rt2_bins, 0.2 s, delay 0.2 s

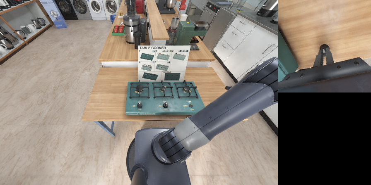R 312 -425 29, 0 0 -100, 8 -100 0, 12. Base. Head 0 55. Camera 13 152 656, 57 0 -82, 0 -100 0

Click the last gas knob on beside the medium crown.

0 128 128 139 128 128 128 255 128 128 128 128 128
